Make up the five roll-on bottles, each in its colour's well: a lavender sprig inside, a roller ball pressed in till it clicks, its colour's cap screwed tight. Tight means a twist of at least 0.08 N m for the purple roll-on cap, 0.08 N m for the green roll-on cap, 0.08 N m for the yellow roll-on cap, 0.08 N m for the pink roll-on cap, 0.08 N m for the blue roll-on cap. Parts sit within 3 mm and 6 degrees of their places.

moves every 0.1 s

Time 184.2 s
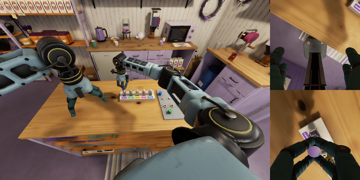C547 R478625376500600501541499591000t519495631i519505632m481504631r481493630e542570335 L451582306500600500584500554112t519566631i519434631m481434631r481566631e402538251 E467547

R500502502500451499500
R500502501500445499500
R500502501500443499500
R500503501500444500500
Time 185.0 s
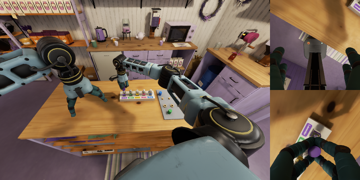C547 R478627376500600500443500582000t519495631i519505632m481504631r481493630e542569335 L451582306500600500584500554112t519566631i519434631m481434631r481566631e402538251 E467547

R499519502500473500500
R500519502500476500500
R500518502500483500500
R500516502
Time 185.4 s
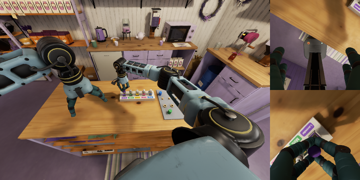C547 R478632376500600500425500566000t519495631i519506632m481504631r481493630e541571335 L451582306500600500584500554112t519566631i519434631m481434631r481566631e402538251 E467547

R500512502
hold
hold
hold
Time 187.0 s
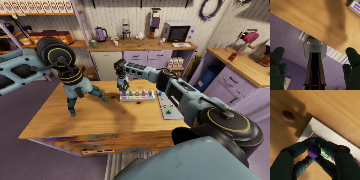C547 R478634377500600500587500550000t519495631i519505632m481504631r481493630e540574334 L451582306500600500584500554112t519566631i519434631m481434631r481566631e402538251 E467547

R500504502500578500500
R500504502500578500500
R500504502500579500500
R500504502500579500500
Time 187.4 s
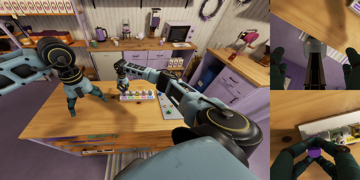C547 R478634377500600500595500470000t519495631i519505632m481504631r481493630e540575334 L451582306500600500584500554112t519566631i519434631m481434631r481566631e402538251 E467547

R500504502499579500500e499508497
R500504502499578500500
R500504502499578500500
R500504502500578500500
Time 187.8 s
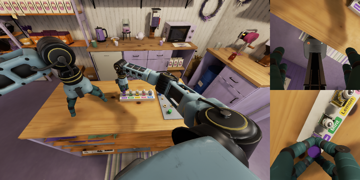C547 R478634377500600500542500409000t519495631i519505632m481504631r481493630e540577333 L451582306500600500584500554112t519566631i519434631m481434631r481566631e402538252 E467547

R500504502500579500500
R500503502500579500500
R500504502499579500500
R500504502499578500500
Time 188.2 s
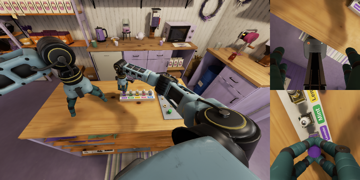C547 R478634377500600501460500408000t519495631i519505632m481504631r481493630e540579332 L451582306500600500584500554112t519566631i519434631m481434631r481566631e402538251 E467547

R500504502499578500500
R500503502500578500500
R500504502500579500500
R501504503500579500500
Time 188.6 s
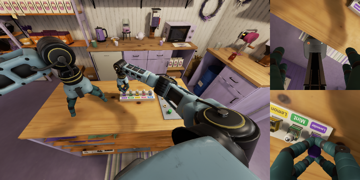C547 R478634376500600501405500468000t519495631i519505632m481504631r481493630e539581331 L451582306500600500584500554112t519566631i519434631m481434631r481566631e402538251 E467547

R501505502500575500500
R501506502500558500500t500508495i500486492m500488493r500511494
R501507502499538500500t500498498i500499497m500501498r500501498
R501507502499520500500t500492500i500508499m500509500r500493501
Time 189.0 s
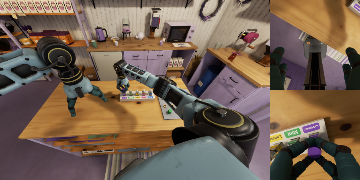C547 R478635376500600500403500526000t519493630i519506630m481506630r481493630e538582330 L451582306500600500584500554112t519566631i519434631m481434631r481566631e402538251 E467547

Rt500492501i500509500m500509501r500493501
R500504502i500508501m500508501
Ri500506501m500505501
Ri500502500m500502500
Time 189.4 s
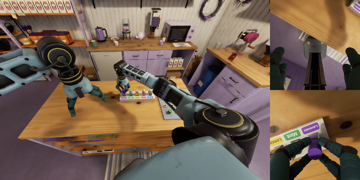C547 R478636376500600500405500531012t519486631i519514631m481514631r481487631e538583330 L451582306500600500584500554112t519566631i519434631m481434631r481566631e402538251 E467547

hold
R500501502500496500500
R500501502500477500500
R500500502500455500500
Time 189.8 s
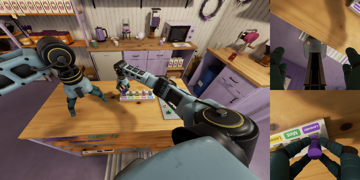C547 R478636376500600500402500520012t519486631i519514631m481514631r481486631e538582330 L451582306500600500584500554112t519566631i519434631m481434631r481566631e402538251 E467547

R500500502500437500500
R500499502500427500500e503495502
R500499502500424500500
R500499502500423500500
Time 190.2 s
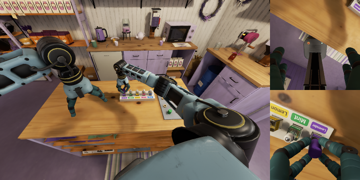C547 R478635376500600500410500456012t519486631i519514631m481514631r481486631e539581331 L451582306500600500584500554112t519566631i519434631m481434631r481566631e402538251 E467547

R500499502500423500500
R500499502500423500500
R500499501500423500500
R500499501500422500500
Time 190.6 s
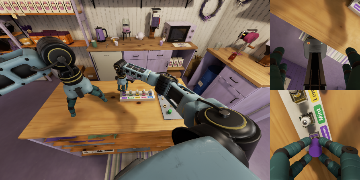C547 R478634376500600500482500402012t519486631i519514631m481514631r481486631e540579332 L451582306500600500584500554112t519566631i519434631m481434631r481566631e402538251 E467547

R500500501500422500500
R500501502500422500500
R500502502500423500500
R501502502500423500500
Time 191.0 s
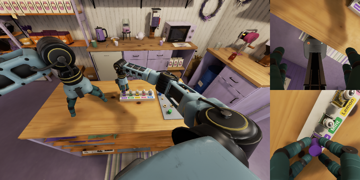C547 R478634376500600500561500421012t519486631i519514631m481514631r481486631e540576333 L451582306500600500584500554112t519566631i519434631m481434631r481566631e402538251 E467547

R501502502500423500500
R500502502500423500500
R500501502500423500500
R500502502500422500500
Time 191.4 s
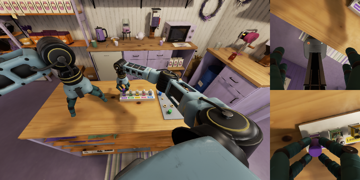C547 R478634376500600500600500492012t519486631i519514631m481514631r481486631e540575333 L451582306500600500584500554112t519566631i519434631m481434631r481566631e402538251 E467547

R500502502500422500500
R500502502500422500500
R500502502500423500500
R500502502500423500500
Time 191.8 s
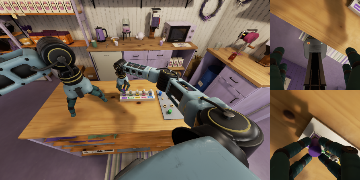C547 R478634376500600500573500568012t519486631i519514631m481514631r481486631e541573334 L451582306500600500584500554112t519566631i519434631m481434631r481566631e402538251 E467547

R500502502500423500500
R500502502500423500500
R500501502500423500500
R500502502500422500500t500505500i500496500m500496500r500504500
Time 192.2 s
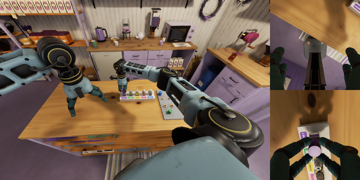C547 R478634376500600500499500600012t519486631i519514631m481514631r481486631e541572334 L451582306500600500584500554112t519566631i519434631m481434631r481566631e402538251 E467547

R500502501500422500500
R500502501500426500500t500505500i500496500m500496500r500504500
R500502502500446500500t500505500i500496500m500496500r500504500
Rt500505500i500496500m500496500r500504500
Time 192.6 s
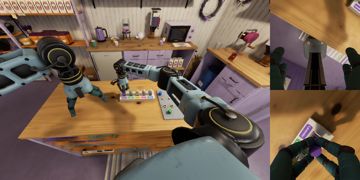C547 R478634376500600501433499574001t519493631i519510631m481510631r481491631e541571334 L451582306500600500584500554112t519566631i519434631m481434631r481566631e402538251 E467547

R501502502499487499500i500496500m500496500r500504500
Ri500495500m500495500r500505500
Rt500504498i500496498m500496498r500504498
R500502502t500509496i500489495m500489495r500511495
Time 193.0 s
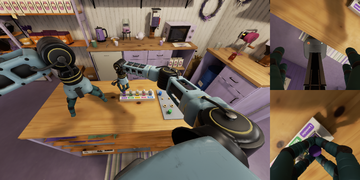C547 R478634376501600500428500569000t519494631i519508631m481507631r481493631e541571334 L451582306500600500584500554112t519566631i519434631m481434631r481566631e402538251 E467547

R500502502500500500500t500511495i500486493m500486493r500514493
R500502502500504500500
R500502502500523500500
R500503502500545500500i500486493
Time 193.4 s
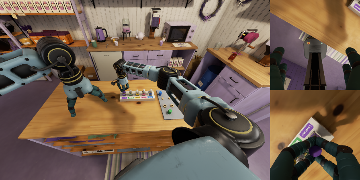C547 R478634376501600500436500577000t519496631i519507631m481506631r481495631e540571334 L451582306500600500584500554112t519566631i519434631m481434631r481566631e402538251 E467547

R500503502500563500500m500487493r500513493e500506498
R500503502500572500500t499510495i500484492m500487493r500513493
R500503502500575501500t499512494i500483491m500486492r500514492
R500503502500576500500t499513493i500481490m500484491r500515491
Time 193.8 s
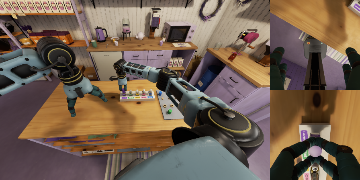C547 R478634376500600500506500600000t519496631i519507631m481504630r481497630e540573334 L451582306500600500584500554112t519566631i519434631m481434631r481566631e402538251 E467547

R500503502500577500500
R500503502500577500500
R500503502500577500500
R500503502500577500500
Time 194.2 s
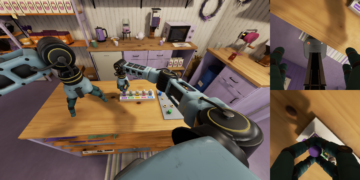C547 R478634377500600500577500563000t519496631i519507631m481504630r481497629e540574334 L451582306500600500584500554112t519566631i519434631m481434631r481566631e402538251 E467547

R500503502500577500500
R500503501500577500500
R500503502500577500500
R500503502500577500500
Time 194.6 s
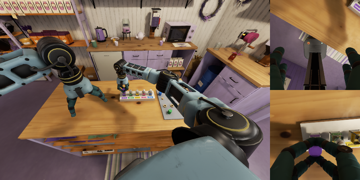C547 R478634377500600500599500486000t519496631i519507631m481504630r481497629e540575333 L451582306500600500584500554112t519566631i519434631m481434631r481566631e402538251 E467547

R500503502500577500500
R500503502500577500500
R500503502500577500500
R500502502499577500500
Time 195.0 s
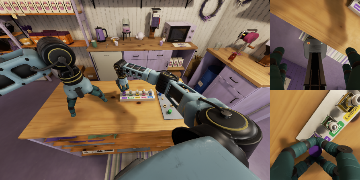C547 R478634377500600501565500424000t519496631i519507631m481504630r481497629e540576333 L451582306500600500584500554112t519566631i519434631m481434631r481566631e402538251 E467547

R500503502499577500500
R500503502500577500500
R500503502500577500500e499509496
R500502502500577500500
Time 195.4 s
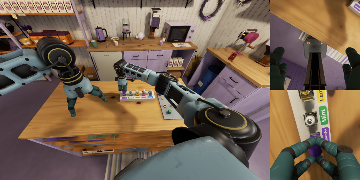C547 R478634377500600500477501403000t519496631i519507631m481504630r481497629e540578332 L451582306500600500584500554112t519566631i519434631m481434631r481566631e402538251 E467547

R500503501500577500500
R500503502500577500500
R500503502500577500500
R500503502500577501500
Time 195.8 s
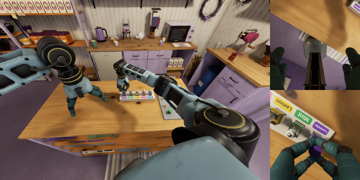C547 R478635376501600501413501451000t519496631i519507631m481504630r481497629e539580331 L451582306500600500584500554112t519566631i519434631m481434631r481566631e402538251 E467547

R500503502500577501500
R500504502500573500500t500512494r500515492
R500505502499556500500t500507496i500487493m500490494r500509495
R500506502499537500500t500497499i500498498m500501499r500498499
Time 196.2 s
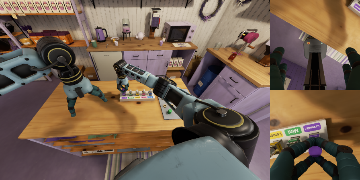C547 R478635377500600500402500521000t519496631i519507630m481504629r481497629e538582330 L451582306500600500584500554112t519566631i519434631m481434631r481566631e402538251 E467547

R500506502t500490500i500506500m500509501r500490501
R500506502500508500500i500508501m500511502r500488502
Rm500511503r500488503
Ri500505501r500492502
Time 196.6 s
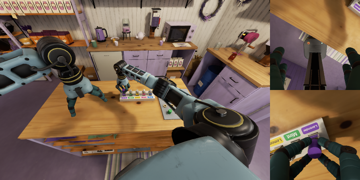C547 R478636376500600500405500532011t519486631i519513631m481514631r481486631e538583330 L451582306500600500584500554112t519566631i519434631m481434631r481566631e402538251 E467547

Rm500502501r500498501
Ri500501500r500501500
R500501502500499500500t500493501i500506500m500505500r500495500
R500496502500492500500t500490501i500509500m500509500r500491500
R500491502500483500500m500508499r500492500
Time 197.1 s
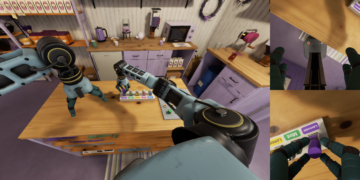C547 R478635376500600500405500530022t519481631i519519631m481519632r481481631e538583330 L451582306500600500584500554112t519566631i519434631m481434631r481566631e402538251 E467547

R501491502500466500500
R501494501500450500500
R500498501500439500500m500501500
R500501501500434500500i500501500
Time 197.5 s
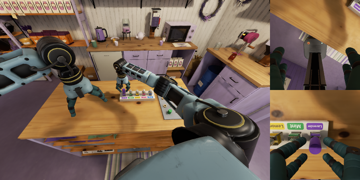C547 R478633376500600501401500486031t519476632i519523631m481524631r481476631e539581331 L451582306500600500584500554112t519566631i519434631m481434631r481566631e402538251 E467547

R500502502500432500500
R500502502500432500500
R500502502500431500500
R500502502499431500500
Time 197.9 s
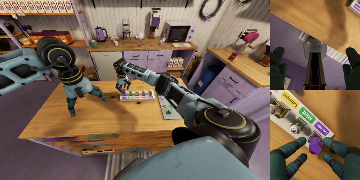C547 R478633376500600501429500430032t519476632i519524631m481524631r481476631e540579332 L451582306500600500584500554112t519566631i519434631m481434631r481566631e402538251 E467547

R500502502500431499500
R500502502500432500500
R500502502500432500500
R500502502500431500500
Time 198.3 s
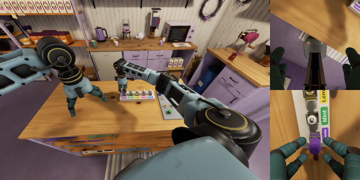C547 R478633376500600500495500400032t519476632i519524631m481524631r481476631e540577333 L451582306500600500584500554112t519566631i519434631m481434631r481566631e402538251 E467547

R500501502500431500500
R500502502500431500500
R500502502500431500500
R500502501500434500500
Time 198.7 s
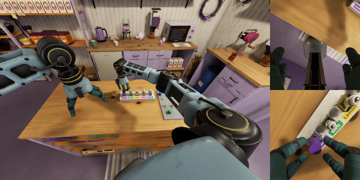C547 R478633376500600500571500429032t519476632i519524631m481524631r481476631e540575333 L451582306500600500584500554112t519566631i519434631m481434631r481566631e402538251 E467547

R500503496500444500500
R499504491500457500500
R498506488500471500500
R498507489500480500500
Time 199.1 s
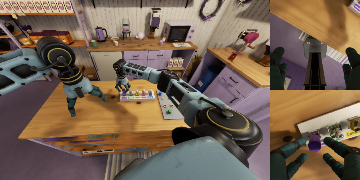C547 R478633374500600500597500475032t519476632i519524631m481524631r481476631e542575333 L451582306500600500584500554112t519566631i519434631m481434631r481566631e402538251 E467547

R499507493
hold
R500503500499498500500
R500502501t500506500i500495500m500495500r500506500
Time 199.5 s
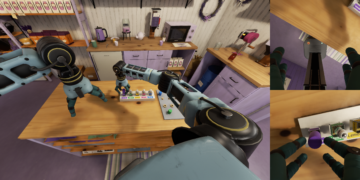C547 R477634372500600500599500484032t519476632i519524631m481524631r481476631e543575333 L451582306500600500584500554112t519566631i519434631m481434631r481566631e402538251 E467547

hold
Rt500506500i500495500m500495500r500506500
Rt500502499i500495500m500495500r500506500
Ri500499500m500495500r500506500
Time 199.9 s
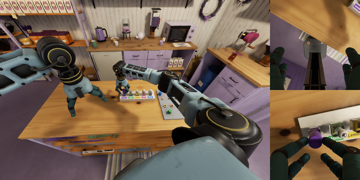C547 R477634372500600500599500485023t519481632i519521632m481518631r481483631e543575333 L451582306500600500584500554112t519566631i519434631m481434631r481566631e402538251 E467547

Rm500495500r500506500
Ri500500499m500495500r500506500
Rt500501500m500495500r500506500
Rm500495500r500506500
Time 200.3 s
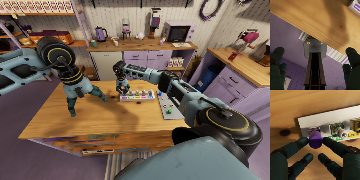C547 R477634372500600500599500485024t519481631i519521631m481513631r481489631e543575333 L451582306500600500584500554112t519566631i519434631m481434631r481566631e402538251 E467547

Rm500495500r500506500
Rm500495500
Rm500495500
Rt500504499i500495499m500495498r500506498
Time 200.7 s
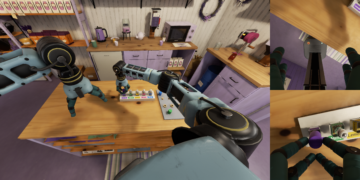C547 R477634372500600500599500485024t519481631i519521631m481508632r481494632e543575333 L451582306500600500584500554112t519566631i519434631m481434631r481566631e402538251 E467547

Rt500512495i500482493m500484491r500518490
Rt500519491i500471487m500474483r500527482
Rt500521490i500469484m500472481r500530479
hold
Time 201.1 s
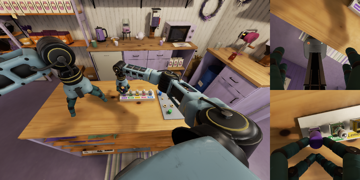C547 R477635372500600500599500485019t519484630i519520631m481506630r481496631e543576333 L451582306500600500584500554112t519566631i519434631m481434631r481566631e402538251 E467547

Rt500519492
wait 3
R499502502500507500500
R498502502500515500500
R497502503500521500500e496504498
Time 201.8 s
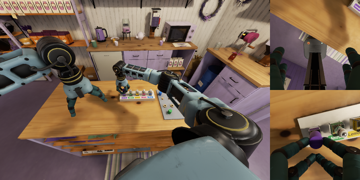C547 R477635372500600500598500479019t519484630i519520630m481506630r481496631e542576333 L451582306500600500584500554112t519566631i519434631m481434631r481566631e402538251 E467547

R496502503500524500500
R496502503500525500500
R496502504500525500500
R497502503500525500500
